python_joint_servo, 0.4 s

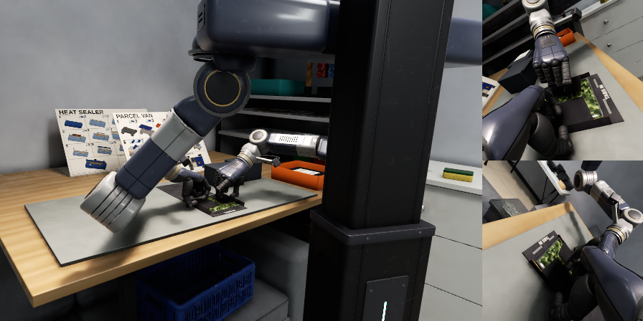R joints 9 55 -69 61 97 -72 -93, 457 97 17, 8 27 -96, -59 79 17, 27, tips 17 17 107, 16 76 110, 6 43 72, -10 40 64, -21 39 57. L joints 78 42 -87 95 83 -68 -43, 429 183 15, -8 -26 -96, -59 79 -17, 9, tips 16 -28 104, 19 -61 104, 6 -43 71, -10 -40 63, -21 -39 57. Torso joints 621. Base. Camera -546 366 363, 93 -30 -20, -30 -95 4
right.servo_j([0.156, 0.963, -1.200, 1.058, 1.685, -1.259, -1.621])
right.gripper.move(0.027)
right.move_thumb(0.017, 0.017, 0.107)
right.move_index(0.016, 0.076, 0.110)
right.move_middle(0.006, 0.043, 0.072)
right.move_ring(-0.010, 0.040, 0.064)
right.move_little(-0.021, 0.039, 0.057)
left.servo_j([1.369, 0.738, -1.514, 1.652, 1.450, -1.194, -0.758])
left.gripper.move(0.009)
left.move_thumb(0.016, -0.028, 0.104)
left.move_index(0.019, -0.061, 0.104)
left.move_middle(0.006, -0.043, 0.071)
left.move_ring(-0.010, -0.040, 0.063)
left.move_little(-0.021, -0.039, 0.057)
torso.move(0.621)
base.move(0.000, 0.000, 0.000)

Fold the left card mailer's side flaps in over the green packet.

right.servo_j([0.145, 0.962, -1.205, 1.060, 1.680, -1.249, -1.618])
right.gripper.move(0.007)
right.move_thumb(0.017, 0.027, 0.105)
right.move_index(0.016, 0.074, 0.109)
right.move_middle(0.006, 0.043, 0.071)
right.move_ring(-0.010, 0.041, 0.063)
right.move_little(-0.021, 0.040, 0.057)
left.servo_j([1.362, 0.735, -1.516, 1.656, 1.448, -1.188, -0.750])
left.gripper.move(0.025)
left.move_thumb(0.017, -0.017, 0.108)
left.move_index(0.016, -0.074, 0.107)
left.move_middle(0.006, -0.043, 0.074)
left.move_ring(-0.010, -0.040, 0.065)
left.move_little(-0.021, -0.039, 0.059)
